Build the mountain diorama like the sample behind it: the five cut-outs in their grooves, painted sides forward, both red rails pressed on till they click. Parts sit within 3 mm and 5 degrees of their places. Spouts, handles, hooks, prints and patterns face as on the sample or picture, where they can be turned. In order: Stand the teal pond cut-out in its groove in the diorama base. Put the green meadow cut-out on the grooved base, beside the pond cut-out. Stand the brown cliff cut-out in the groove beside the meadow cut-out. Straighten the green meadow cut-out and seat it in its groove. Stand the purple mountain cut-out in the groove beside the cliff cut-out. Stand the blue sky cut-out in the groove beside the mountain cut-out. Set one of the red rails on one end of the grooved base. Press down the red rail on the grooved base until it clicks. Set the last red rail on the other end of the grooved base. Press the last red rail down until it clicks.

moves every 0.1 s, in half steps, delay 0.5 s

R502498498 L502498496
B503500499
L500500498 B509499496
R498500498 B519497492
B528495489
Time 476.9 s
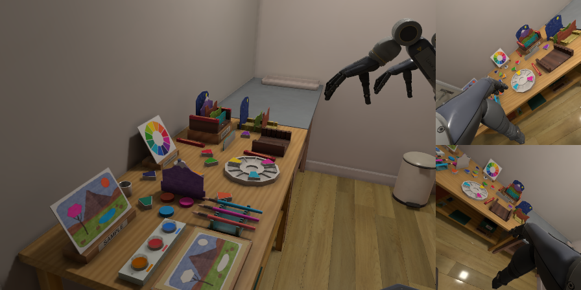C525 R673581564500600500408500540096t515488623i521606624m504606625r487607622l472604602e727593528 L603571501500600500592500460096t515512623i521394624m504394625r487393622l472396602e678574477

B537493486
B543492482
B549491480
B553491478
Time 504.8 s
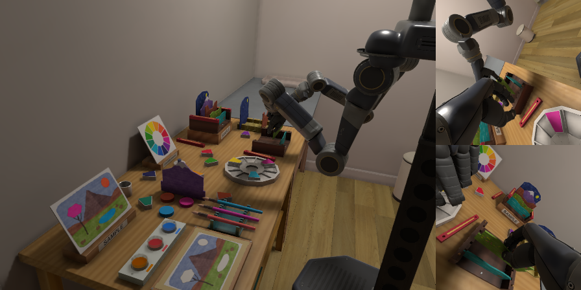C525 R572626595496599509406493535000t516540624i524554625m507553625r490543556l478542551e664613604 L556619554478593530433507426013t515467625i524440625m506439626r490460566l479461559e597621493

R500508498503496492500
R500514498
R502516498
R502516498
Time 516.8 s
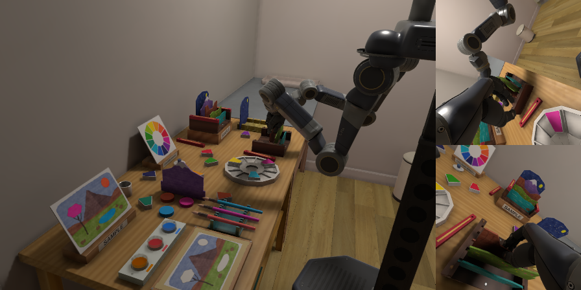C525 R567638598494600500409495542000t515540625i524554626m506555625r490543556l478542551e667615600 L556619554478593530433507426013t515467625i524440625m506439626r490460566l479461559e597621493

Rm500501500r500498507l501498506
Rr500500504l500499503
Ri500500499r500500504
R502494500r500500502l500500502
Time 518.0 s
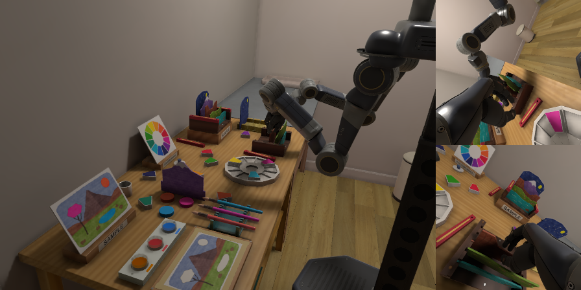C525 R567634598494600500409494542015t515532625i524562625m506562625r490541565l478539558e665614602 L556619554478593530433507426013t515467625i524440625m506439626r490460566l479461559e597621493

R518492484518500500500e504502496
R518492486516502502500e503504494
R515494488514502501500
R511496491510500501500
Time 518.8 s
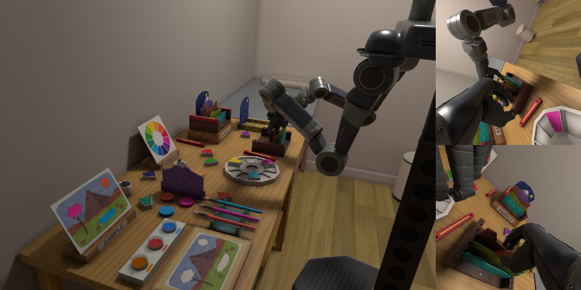C525 R573628593493597523410484541018t515531625i524563625m506564625r490540566l479539559e665615600 L556620554478593530433507426013t515467625i524440625m506439626r490460566l479461559e597621493

hold
R502502496504502498500
R504506496508506499500
R504522496508506499500
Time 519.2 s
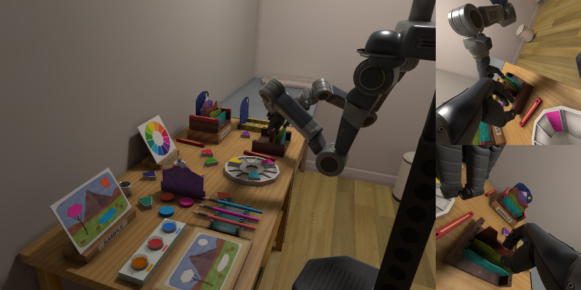C525 R574628593493596526410483540018t515531625i524563625m506564625r490540566l479539559e666616599 L556619554478593530433507426013t515467625i524440625m506439626r490460566l479461559e597621493

R504534496506504501500
R502534498
R502526500
hold
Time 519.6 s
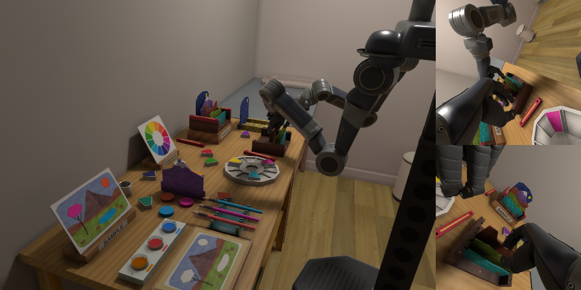C525 R574628593494596528410482541018t515531625i524563625m506564625r490540566l479539559e665616599 L556619554478593530433507426013t515467625i524440625m506439626r490460566l479461559e597621493

R502504500
R502500498
Rt500506500i500496500m500495500
hold
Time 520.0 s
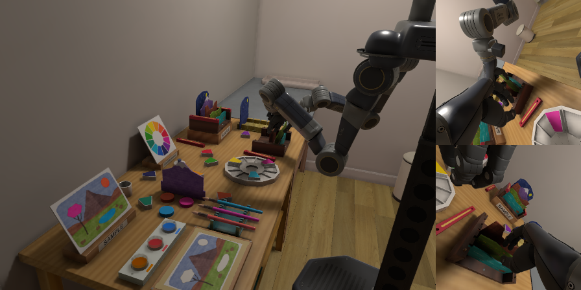C525 R574635593495595532412481543018t515531625i524563625m506564625r490540566l479539559e669617595 L556619554478593530433507426013t515467625i524440625m506439626r490460566l479461559e597621493

Rt500506500i500496500
Rt500506500i500495500m500495500
Rt500505500m500495500
Rt500505500i500495500m500495500
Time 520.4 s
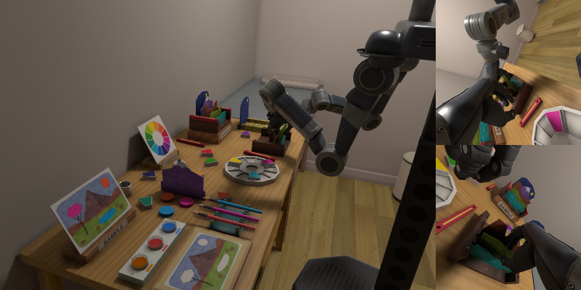C525 R574636593495595532412481543018t515531625i524563625m506564625r490540566l479539559e669618595 L556619554478593530433507426013t515467625i524440625m506439626r490460566l479461559e597621493

Rt500504500i500495500m500495500
Rt500502499m500500499
Rt501507498i499498499m500498499r500500499
Rt501511496i498497498m499496498r500500497l500500498
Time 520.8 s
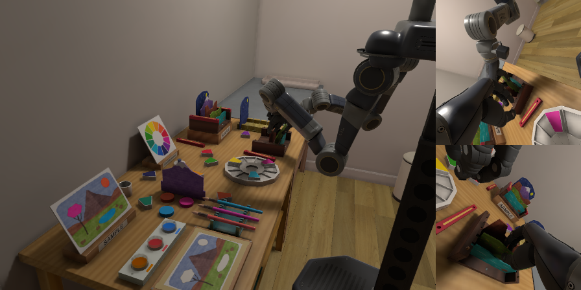C525 R574636593495595532412481543004t515538625i524557625m506557625r490540566l479539559e669618595 L556619554478593530433507426013t515467625i524440625m506439626r490460566l479461559e597621493

Rt502514495i498496498m499494498
Ri498495498r500500497l501500497
Ri499494498m500494497r500500497
Rt501512496r500500497l501501498
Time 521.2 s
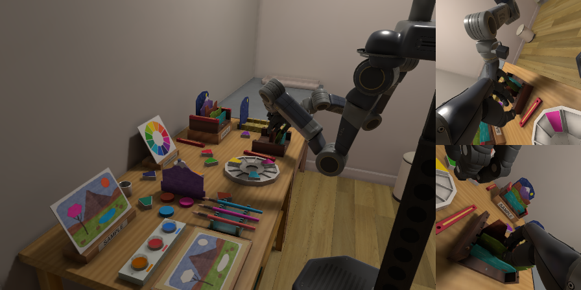C525 R574636593495595532412481543001t515539625i525554626m506555626r490540566l479539559e669618595 L556619554478593530433507426013t515467625i524440625m506439626r490460566l479461559e597621493

Rr500500497l500500498
hold
Rr500500497l500500498
hold
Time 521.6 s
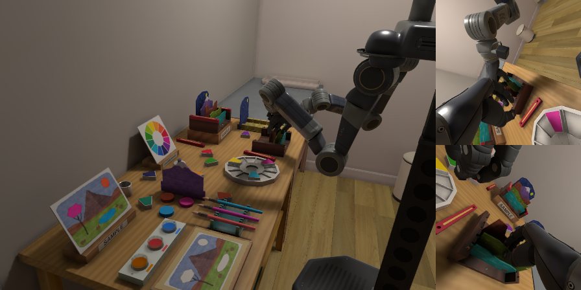C525 R574636593495595532412481543000t515541624i523555626m506555626r490540563l479539557e669618595 L556619554478593530433507426013t515467625i524440625m506439626r490460566l479461559e597621493

hold
R502500502r500501498l500501498
hold
hold
Rr499501499l500501499
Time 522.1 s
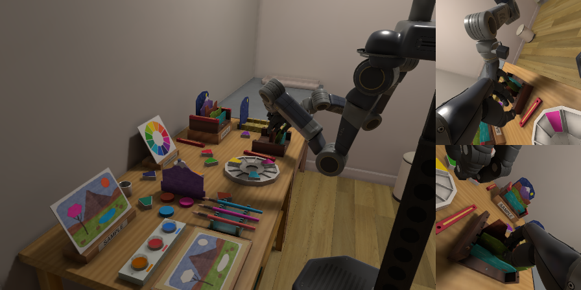C525 R574636593495595532412481543000t515541625i524555626m506555625r490540558l479540553e669618595 L556619554478593530433507426013t515467625i524440625m506439626r490460566l479461559e597621493

hold
R500498500
R502488498r500502499
R502476498
R500464500498498500500e478488522
R498460500496498498500
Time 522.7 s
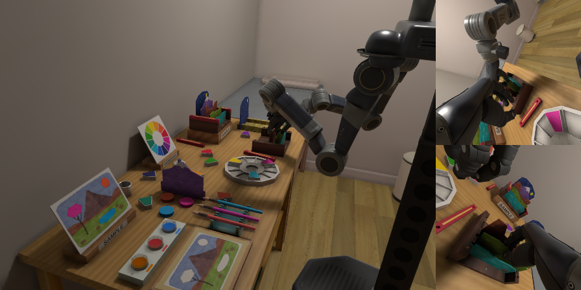C525 R574636593495595532412481542000t515541625i524555626m506555625r490541556l478542551e669618595 L556619554478593530433507426013t515467625i524440625m506439626r490460566l479461559e597621493

R498470502490496497500
R498484504486492499500
R497490508486492499500
R495490506486492499500
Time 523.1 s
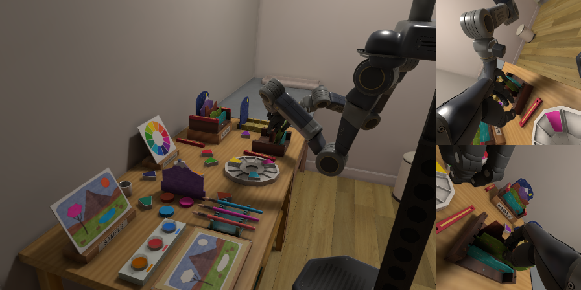C525 R574631593495595531411481542000t515541625i524555626m506555625r490543556l478542551e667616597 L556619554478593530433507426013t515467625i524440625m506439626r490460566l479461559e597621493

R493490505484492498500
R495492506484494496500
R496492504488494499500
R498494502492494499500
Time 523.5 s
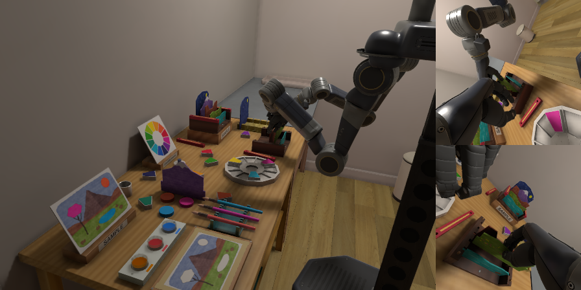C525 R573627594495597523409486539000t515541625i524555626m506555625r490543556l478542551e665615600 L556619554478593530433507426013t515467625i524440625m506439626r490460566l479461559e597621493

R500498500496498500500
R502500500498500500500
hold
hold
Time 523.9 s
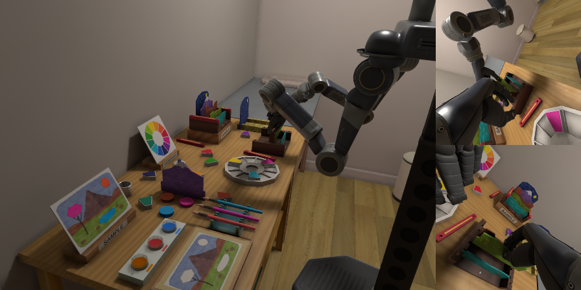C525 R572626595496599512407492536000t515541625i524555626m506555625r490543556l478542551e664613603 L556619554478593530433507426013t515467625i524440625m506439626r490460566l479461559e597621493

hold
R502506496502500502500
R503512494503500506500
R502514496
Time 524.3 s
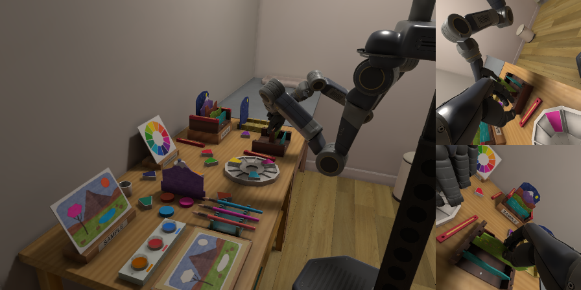C525 R572625595496599510406493535000t515541625i524555626m506555625r490543556l478542551e664613603 L556619554478593530433507426013t515467625i524440625m506439626r490460566l479461559e597621493

R502516498
R500516498
R500516498
R500510496
R500506496498500500500
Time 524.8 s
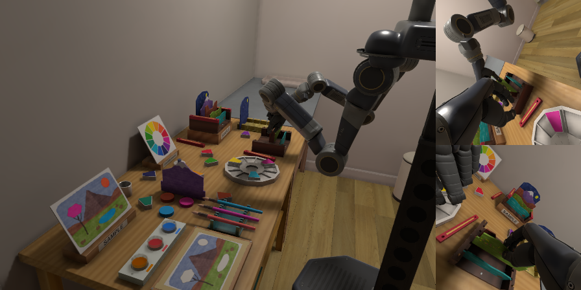C525 R572627594494599511407490535000t515541625i524555626m506555625r490543556l478542551e667615601 L556620554478593530433507426013t515467625i524440625m506439626r490460566l479461559e597621493

R502506498494500501500
R504508504492500503500
R506510505491500505500
R506512505492500503500e519504492
